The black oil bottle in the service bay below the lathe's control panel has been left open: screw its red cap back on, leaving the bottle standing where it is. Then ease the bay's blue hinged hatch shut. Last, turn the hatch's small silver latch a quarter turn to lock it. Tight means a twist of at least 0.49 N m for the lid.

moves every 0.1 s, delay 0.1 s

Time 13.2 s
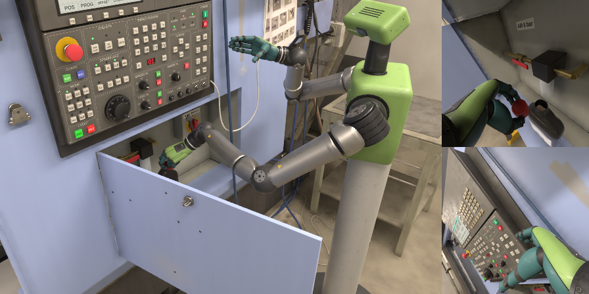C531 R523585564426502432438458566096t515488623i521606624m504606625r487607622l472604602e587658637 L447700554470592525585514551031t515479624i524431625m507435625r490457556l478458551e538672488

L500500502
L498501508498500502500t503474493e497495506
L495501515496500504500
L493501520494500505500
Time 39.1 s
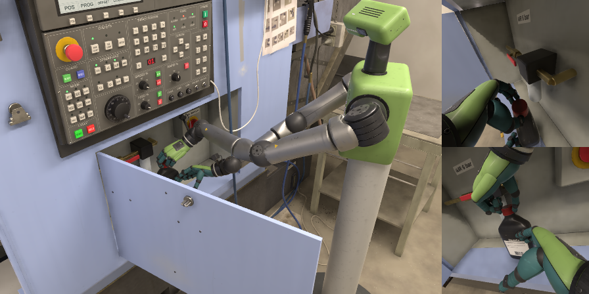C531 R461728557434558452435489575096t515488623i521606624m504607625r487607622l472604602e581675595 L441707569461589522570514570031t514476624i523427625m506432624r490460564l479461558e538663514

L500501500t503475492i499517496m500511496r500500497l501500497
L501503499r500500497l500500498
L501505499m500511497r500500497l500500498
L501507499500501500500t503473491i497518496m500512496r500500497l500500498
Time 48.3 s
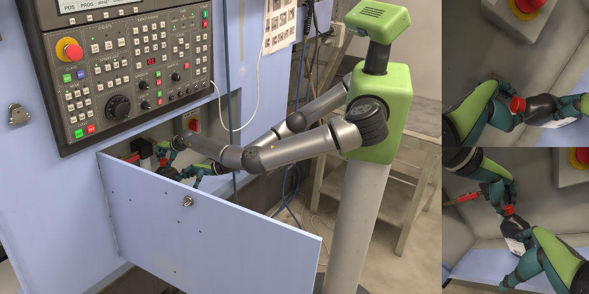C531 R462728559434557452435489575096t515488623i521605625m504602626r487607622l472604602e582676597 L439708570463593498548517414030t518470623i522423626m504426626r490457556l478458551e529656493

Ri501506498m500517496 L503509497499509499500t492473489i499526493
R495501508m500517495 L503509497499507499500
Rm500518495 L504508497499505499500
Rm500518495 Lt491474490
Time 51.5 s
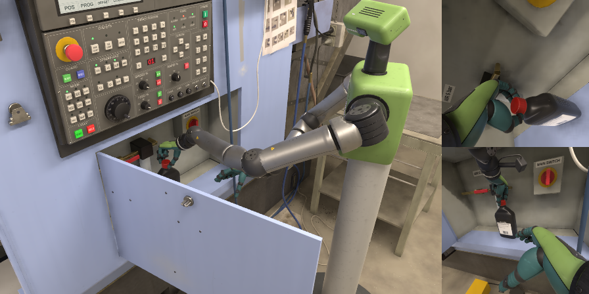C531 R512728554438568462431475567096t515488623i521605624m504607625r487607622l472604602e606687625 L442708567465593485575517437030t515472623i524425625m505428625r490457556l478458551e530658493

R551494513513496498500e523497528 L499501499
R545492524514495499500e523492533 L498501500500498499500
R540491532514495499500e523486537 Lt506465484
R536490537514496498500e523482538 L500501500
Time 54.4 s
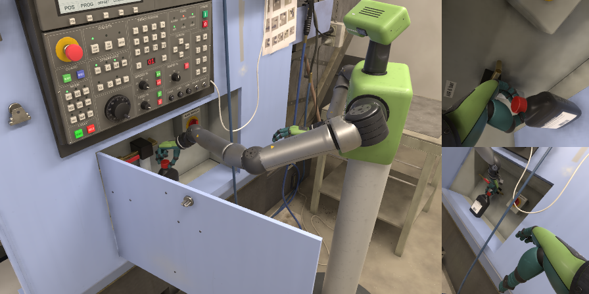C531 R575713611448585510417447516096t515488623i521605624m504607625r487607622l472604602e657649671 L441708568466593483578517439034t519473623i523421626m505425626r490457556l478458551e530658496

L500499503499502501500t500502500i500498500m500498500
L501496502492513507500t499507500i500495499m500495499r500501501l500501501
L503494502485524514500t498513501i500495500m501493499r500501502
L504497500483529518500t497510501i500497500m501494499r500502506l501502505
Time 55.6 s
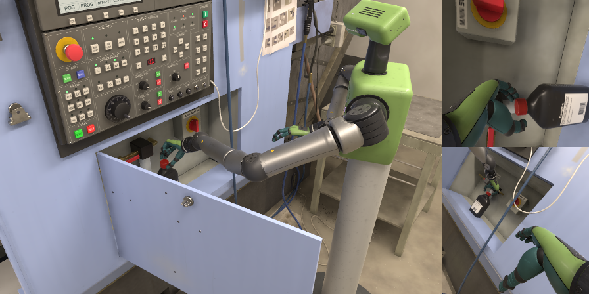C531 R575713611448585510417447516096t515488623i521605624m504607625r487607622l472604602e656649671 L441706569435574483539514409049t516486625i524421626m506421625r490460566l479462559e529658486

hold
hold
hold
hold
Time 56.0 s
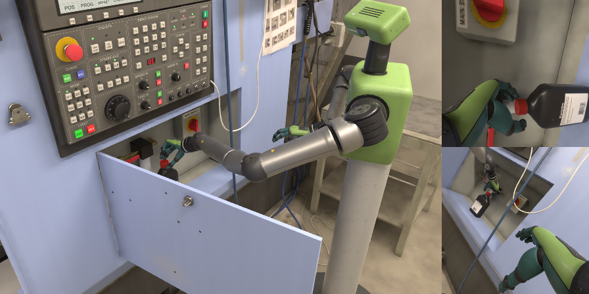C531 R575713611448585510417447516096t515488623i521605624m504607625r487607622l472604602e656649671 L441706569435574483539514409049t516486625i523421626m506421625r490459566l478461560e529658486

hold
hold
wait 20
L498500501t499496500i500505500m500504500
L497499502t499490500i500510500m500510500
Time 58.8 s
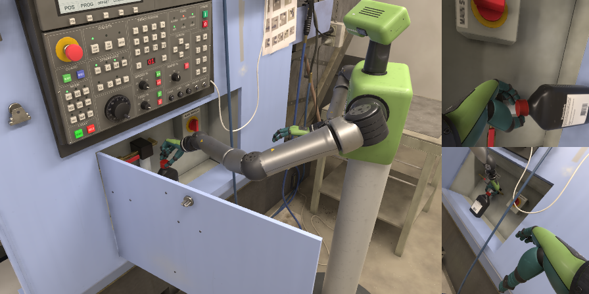C531 R575713611448585510417447516096t515488623i521605624m504607625r487607622l472604602e656649671 L441705569435574483539514409033t515476625i524426626m506431626r490459566l478461560e529658487

Lt502476491i498518495m500510494
L500501500t502477492m500510495r500500497l501500497
Lt502472491i498520495m500514495r500500497
L500501500t502469489i498521495m500516495r500500497l501500498
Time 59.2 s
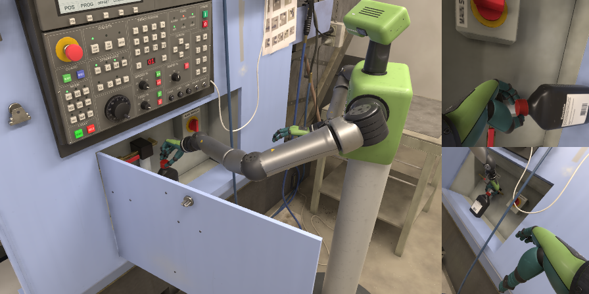C531 R575713611448585510417447516096t515488623i521605624m504607625r487607622l472604602e656649671 L440706569434574483539514409031t515475624i524428625m506431624r490460563l479461557e529658487

L501505499t503465487i498523494m500517494r500500497l500500498
L502510499499500499500t503463485i497523493m499518493r500500497l500500498
L502515498l500500498e500501502
L503518498r500499497l500499498
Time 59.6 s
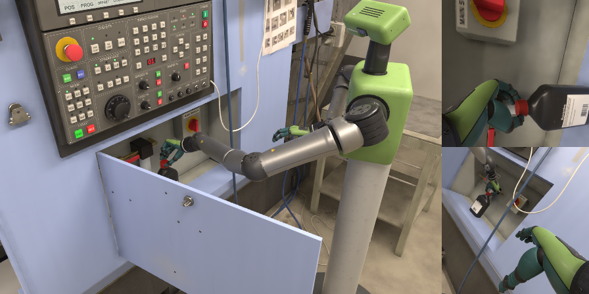C531 R575713611448585510417447516096t515488623i521605624m504607625r487607622l472604602e656649671 L441706570434573484538515409029t513475624i524429625m504431625r490460559l479461554e529658487

L502521497498499497500
L502523497
L502523496r500499499l500499498
hold
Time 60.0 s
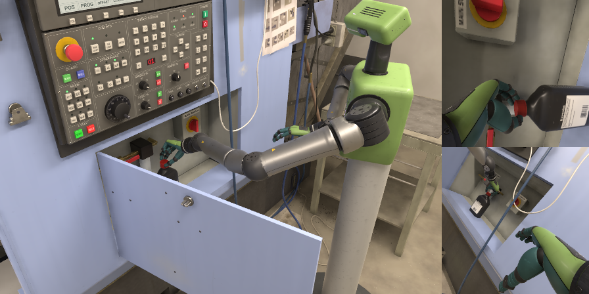C531 R575713611448585510417447516096t515488623i521605624m504607625r487607622l472604602e656649671 L441706570433573484539516409029t512475624i523429625m503431625r490459557l478459552e529658487

hold
Lr499499499l500499500
L502523496497501496500
L502522495497506496500
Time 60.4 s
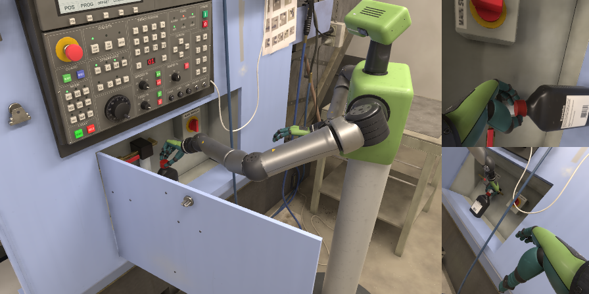C531 R575713611448585510417447516096t515488623i521605624m504607625r487607622l472604602e656649671 L441706570433573485538516409029t511474624i523429625m503431625r490458556l478458551e529658487

L502522495497511496500
L502522495497513496500
L502522495497513496500
L503522495497513496500
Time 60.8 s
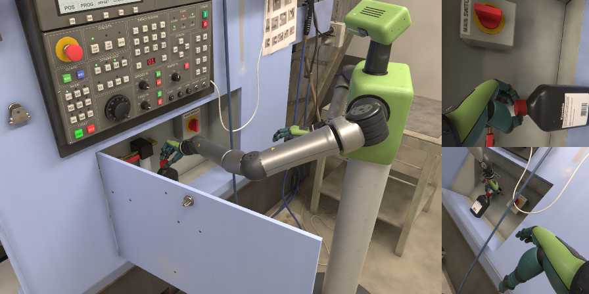C531 R575713611448585510417447516096t515488623i521605624m504607625r487607622l472604602e656649671 L440706569432573496522515404029t513473623i523428626m502431625r490457556l478458551e527654483

L503522495497513496500
L503522495497511496500
L503522493497509497500e496487503
L504521494497508497500
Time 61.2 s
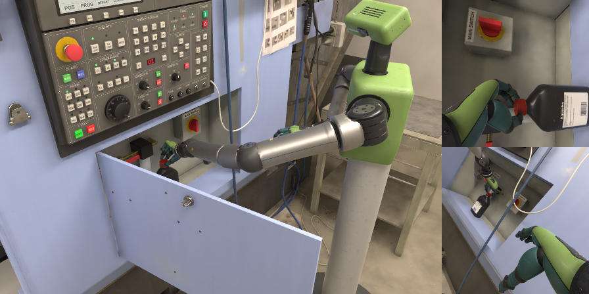C531 R575713611448585510417447516096t515488623i521605624m504607625r487607622l472604602e657649671 L440706569432573507507516401028t514472623i523426626m502430625r490457556l478458551e524645482

L504521494496509497500
L504520495496511497500
L505520495497511497500
hold
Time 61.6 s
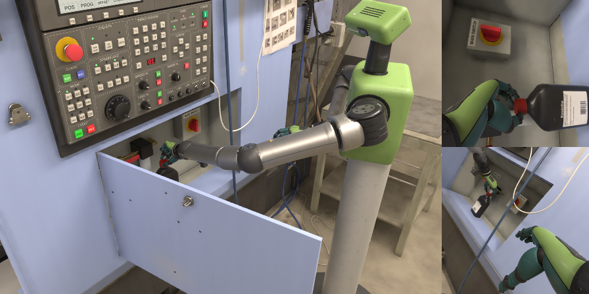C531 R575713611448585510417447516096t515488623i521605624m504607625r487607622l472604602e656649671 L440706569434573515495515401028t515471623i523426626m502430625r490457556l478458551e526650481

hold
hold
hold
hold
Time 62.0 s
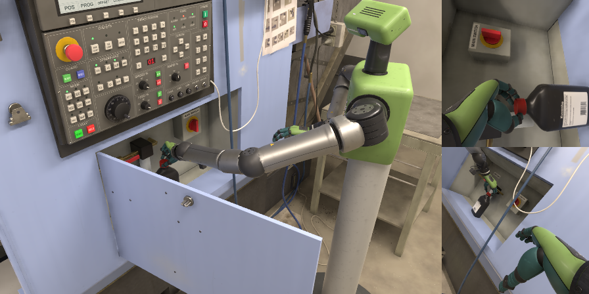C531 R575713611448585510417447516096t515488623i521605624m504607625r487607622l472604602e656649671 L440706569434573516494516401028t515471623i523426626m502430625r490457556l478458551e526651481

hold
hold
hold
hold
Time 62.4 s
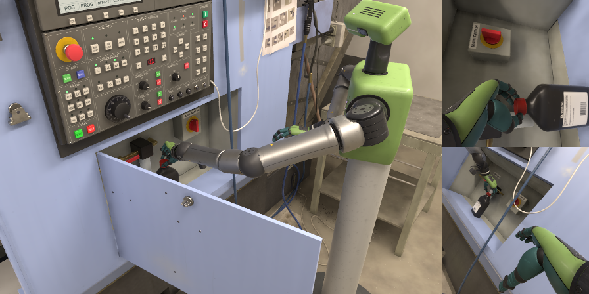C531 R575713611448585510417447516096t515488623i521605624m504607625r487607622l472604602e656649671 L440706569434573516494516401028t514471623i523426626m502430625r490457556l478458551e526651481

hold
hold
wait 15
L504522497
L504523496
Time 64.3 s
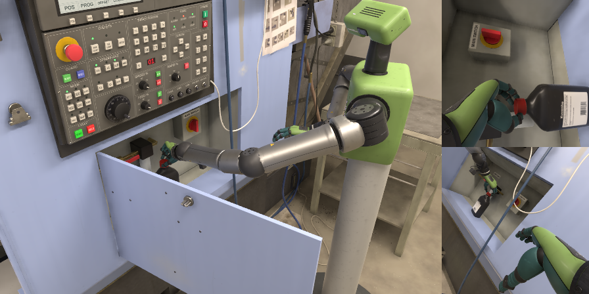C531 R575713611448585510417447516096t515488623i521605624m504607625r487607622l472604602e656649671 L440706569434573516494516401028t514471623i523426626m502430625r490457556l478458551e526651482

L504523496496503497500
L504524496496505497500
L504524496496507497500
L504524496496508497500
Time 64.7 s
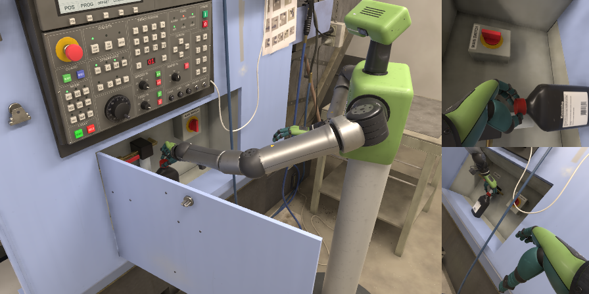C531 R575713611448585510417447516096t515488623i521605624m504607625r487607622l472604602e656649671 L440706569434573518491516402028t514471623i523425626m502430625r490457556l478458551e527653482

L504524496496509497500
L504524496496509497500
hold
hold
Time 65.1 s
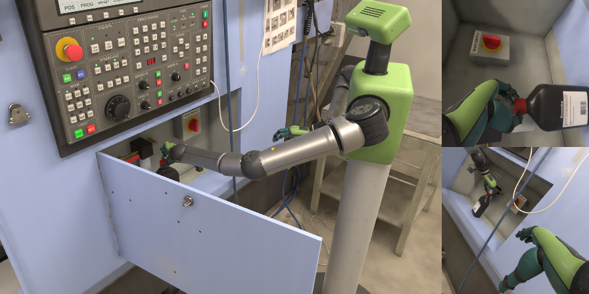C531 R575713611448585510417447516096t515488623i521605624m504607625r487607622l472604602e657649671 L440707569436573524482516403028t515470622i523425626m502429625r490457556l478458551e528655484

hold
hold
hold
hold
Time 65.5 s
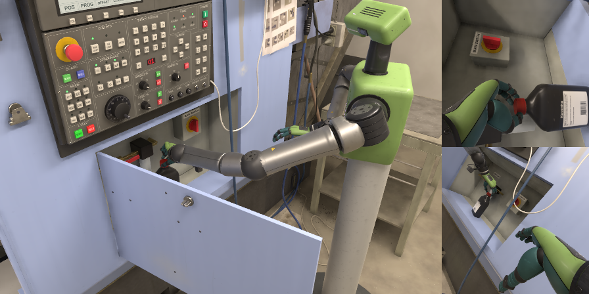C531 R575713611448585510417447516096t515488623i521605624m504607625r487607622l472604602e656649671 L440707569436573524482516403028t515470622i523425626m502429625r490457556l478458551e528655484

hold
hold
hold
hold
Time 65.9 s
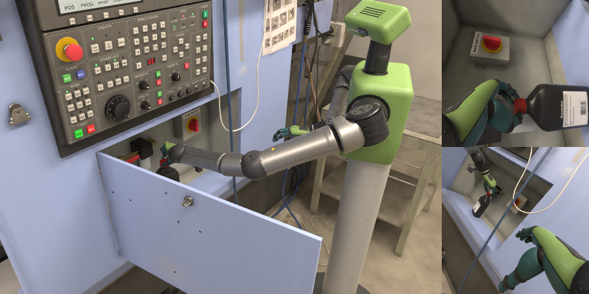C531 R575713611448585510417447516096t515488623i521605624m504607625r487607622l472604602e656649671 L440707569436573524482516403028t515470622i523425626m502429625r490457556l478458551e528655484

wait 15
L504519496496501498500
L504515497496499498500
L503511497496496498500
L502507498497494499500
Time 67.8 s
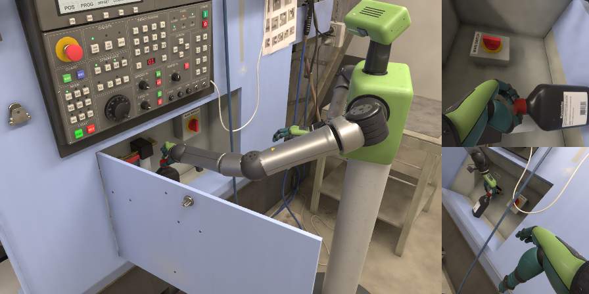C531 R575713611448585510417447516096t515488623i521605624m504607625r487607622l472604602e657649671 L440706569436573523483516403028t514471623i523425626m502429626r490457556l478458551e528655483

L501504498497494499500
L501502499497494499500
L501501499498493500500
L501501499499493500500
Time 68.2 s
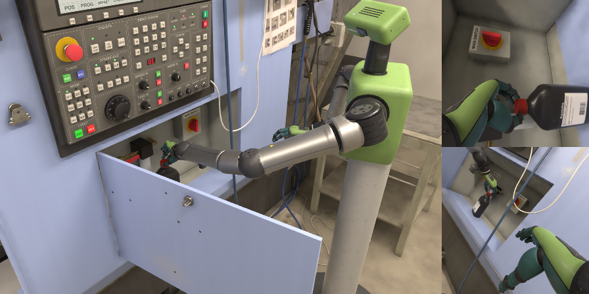C531 R575713611448585510417447516096t515488623i521605624m504607625r487607622l472604602e656649671 L440706569434574515494514401029t515473623i524427626m504430625r490457556l478458551e525649480

L501502499498492499500
L502502499498492499500t504465485i497524493m501518492
L503502500499492499500
L503502501499490499500
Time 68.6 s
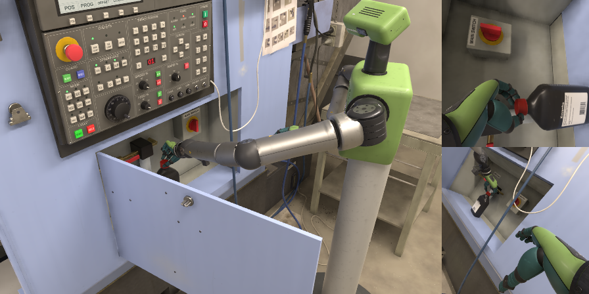C531 R575713611448585510417447516096t515488623i521605624m504607625r487607622l472604602e656649671 L441706568433574507505514401029t516473623i524427626m504430625r490457556l478458551e524643480

L502502502499487500500
L502502502499485500500
L501502502499486500500
L500501501499490500500
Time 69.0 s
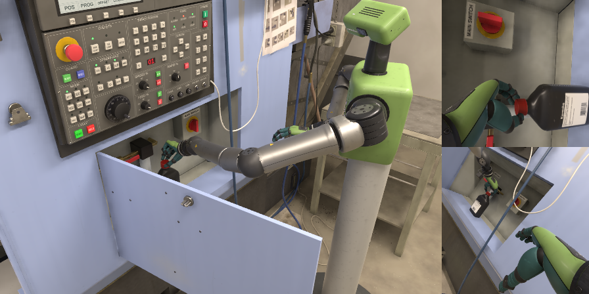C531 R575713611448585510417447516096t515488623i521605624m504607625r487607622l472604602e656649671 L441706568433574496521514403029t515473623i524427626m504430625r490457556l478458551e526651481

L499501500499494500500
hold
hold
hold
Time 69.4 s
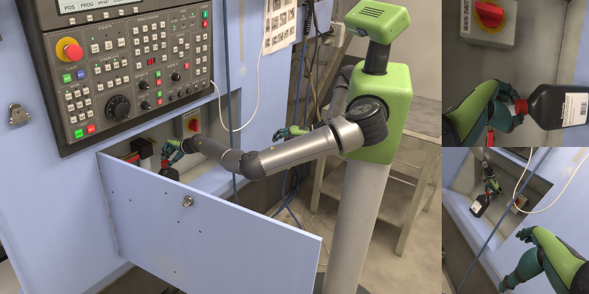C531 R575713611448585510417447516096t515488623i521605624m504607625r487607622l472604602e657649671 L442706569433574489530514406029t516473623i524427626m504430625r490457556l478458551e528655483

hold
hold
hold
hold
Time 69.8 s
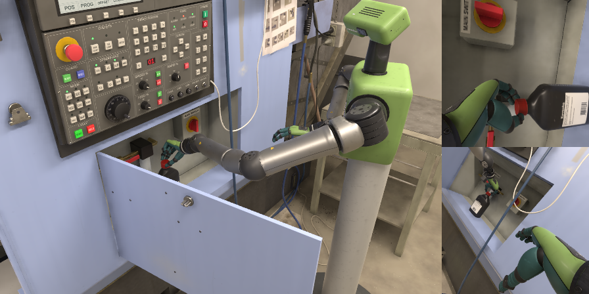C531 R575713611448585510417447516096t515488623i521605624m504607625r487607622l472604602e657649671 L442706569433574489530514406029t516473623i524427626m504430625r490457556l478458551e528655483

hold
hold
hold
hold
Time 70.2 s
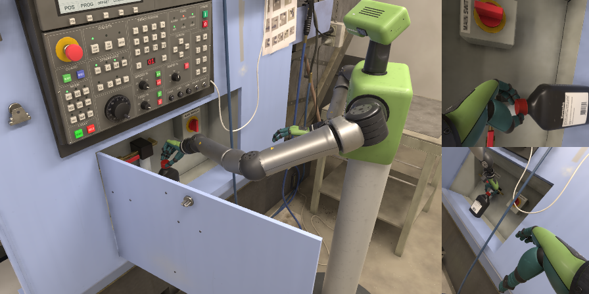C531 R575713611448585510417447516096t515488623i521605624m504607625r487607622l472604602e656649671 L441706568433574489531514406029t516473623i524427626m504430625r490457556l478458551e528655483

hold
hold
hold
hold
hold
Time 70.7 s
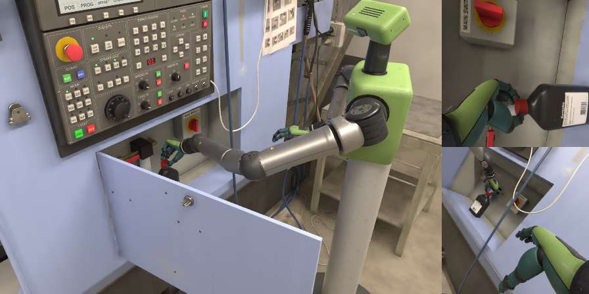C531 R575713611448585510417447516096t515488623i521605624m504607625r487607622l472604602e656649671 L441706568433574489531514406029t516473623i524427626m504430625r490457556l478458551e528655483

hold
Lt502464485i498523494m501518493
hold
hold
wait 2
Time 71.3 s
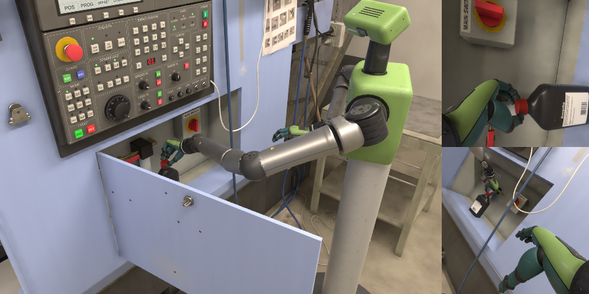C531 R575713611448585510417447516096t515488623i521605624m504607625r487607622l472604602e656649671 L441706568433574489531514406029t516473623i525427626m505430626r490457556l478458551e528655483

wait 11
Lt502469488i497520495m500516494
L500501500t501486497i499508499m500507498
Lt500501500i500499500m500499500
L500500501t500501500i500499500
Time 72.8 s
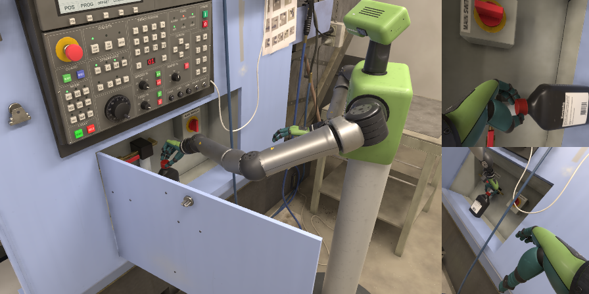C531 R575713611448585510417447516096t515488623i521605624m504607625r487607622l472604602e656649671 L441706568433574489531514406031t516474624i525426626m505430626r490457556l478458551e528655483

Lt500501500i500499500m500497500
L499499501t500502500i500498500m500497500
L500498501t500504499i500496499m500494500r500500501
Lt500512500i499492499m501490500r500502503l500500503
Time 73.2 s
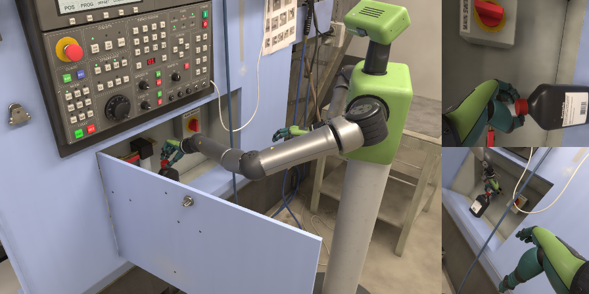C531 R575713611448585510417447516096t515488623i521605624m504607625r487607622l472604602e656649671 L441705568434574489531513406037t516477624i525423626m505427626r490457556l478458551e527654483

Lt499513500i499495499m501492500r500502506l501502505
L499499500t499508501i499499500m501496500r500501504l501503506
Lt499502500l501502504
Lt500499500r500500502l500500502
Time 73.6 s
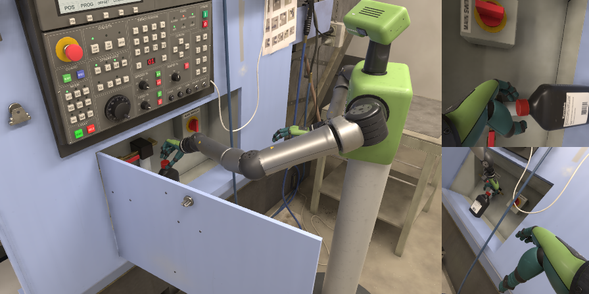C531 R575713611448585510417447516096t515488623i521605624m504607625r487607622l472604602e657649671 L441705569434574489531513406054t515488624i524419625m506419626r490459562l479461557e527654483

Lm501500500l500500502
L501499500r500500502
L501495500r500500502
L500491500r500500502l501500501
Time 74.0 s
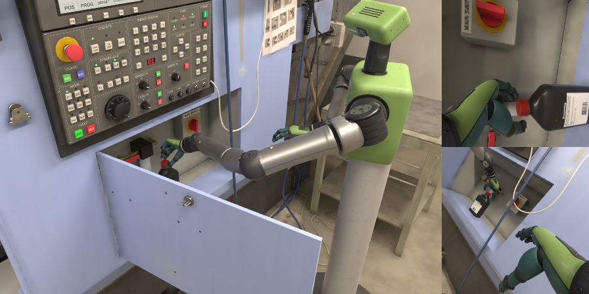C531 R575713611448585510417447516096t515488623i521605624m504607625r487607622l472604602e657649671 L441704569434574489531513406053t515487624i524420626m507419626r490459564l478461559e527654483

L500488500r500500502
L503488499
L510490495
L520494491502502500500
